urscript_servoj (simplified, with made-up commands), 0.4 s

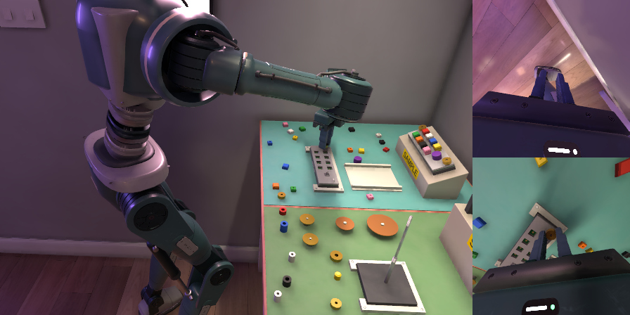R joints 74 34 -95 81 -101 75 -57, 510 -178 841, 0 0 -100, 96 29 0, 19. L joints 6 2 147 27 164 23 139, -7 320 404, -3 -1 -100, 100 1 -3, 21. Torso joints 429. Base. Camera -250 -831 1454, 45 68 -57, 84 -54 1
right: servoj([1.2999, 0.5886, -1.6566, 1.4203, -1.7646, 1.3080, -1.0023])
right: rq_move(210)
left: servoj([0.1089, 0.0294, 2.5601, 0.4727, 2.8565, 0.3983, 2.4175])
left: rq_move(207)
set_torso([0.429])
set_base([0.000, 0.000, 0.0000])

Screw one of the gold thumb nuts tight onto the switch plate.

right: servoj([1.2685, 0.5900, -1.6086, 1.4188, -1.7917, 1.3332, -0.1112])
right: rq_move(233)
left: servoj([0.1067, 0.0307, 2.5602, 0.4674, 2.8549, 0.3957, 2.4192])
set_base([0.000, 0.000, 0.0002])
